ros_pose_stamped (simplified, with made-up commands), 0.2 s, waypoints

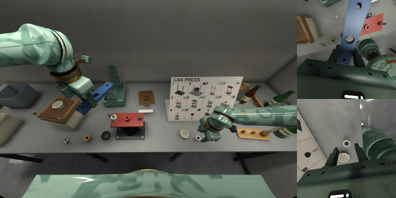R 317 -297 857, -1 0 -100, -100 0 1, 50. L 361 232 1110, 0 0 -100, -48 -88 0, 39. Base. Head 0 52. Camera 122 0 1428, 62 0 -78, 0 -100 0
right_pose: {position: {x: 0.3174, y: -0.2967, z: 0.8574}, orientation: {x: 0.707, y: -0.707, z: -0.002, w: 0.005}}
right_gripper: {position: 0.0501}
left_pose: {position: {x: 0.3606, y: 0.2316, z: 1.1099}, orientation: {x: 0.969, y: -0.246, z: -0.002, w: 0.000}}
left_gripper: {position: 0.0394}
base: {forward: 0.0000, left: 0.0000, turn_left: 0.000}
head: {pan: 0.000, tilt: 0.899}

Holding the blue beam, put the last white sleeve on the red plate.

right_pose: {position: {x: 0.3171, y: -0.2966, z: 0.8316}, orientation: {x: 0.704, y: -0.711, z: -0.004, w: -0.001}}
left_pose: {position: {x: 0.3609, y: 0.2317, z: 1.1105}, orientation: {x: 0.969, y: -0.246, z: 0.001, w: 0.003}}
left_gripper: {position: 0.0293}
base: {forward: -0.0002, left: 0.0007, turn_left: 0.000}
